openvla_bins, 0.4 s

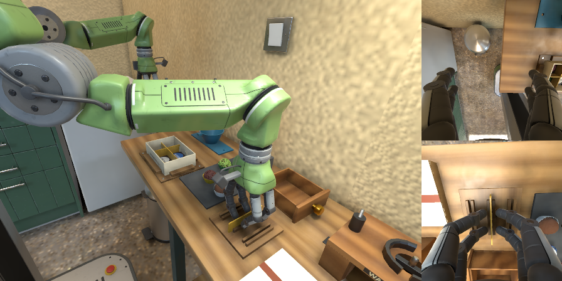R 78 164 469, -3 89 45, -56 -38 73, 14, tips 18 -15 146, 18 15 147, -18 15 147, -18 -15 147. L -255 -189 878, -2 90 44, 56 38 -73, 126, tips 18 74 147, 18 -74 147, -18 -74 147, -18 74 147. Base. Camera 388, 3 -89 -45

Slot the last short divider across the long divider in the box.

128 128 128 128 128 128 1 128 133 129 128 122 128 128 121 128 128 135 128 128 128 128 128 128 128 255 128 128 128 128 128 128 128 128 128 128 128 128 128 128 128
